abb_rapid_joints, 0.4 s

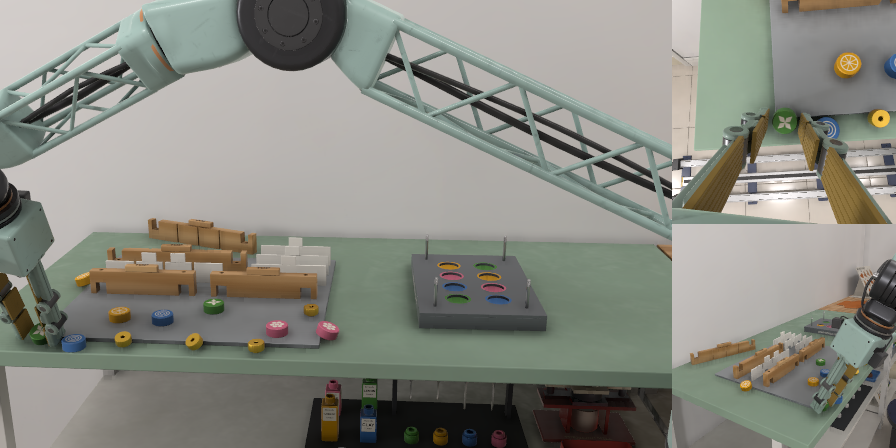R joints -33 60 57 -28 63 -69, 983 440 33, 27 -33 -90, -89 -44 -10, 46. Torso joints 22. Base. Camera -81 958 530, 62 -73 -29, -76 -65 0
MoveAbsJ [-32.6,60.2,57.0,-28.4,63.1,-68.9], vmax, fine, tool0;
g_MoveTo 45.6;
Set_torso [21.8];
Set_base [0.0,0.0,0.0];

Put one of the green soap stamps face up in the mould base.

g_MoveTo 23.6;
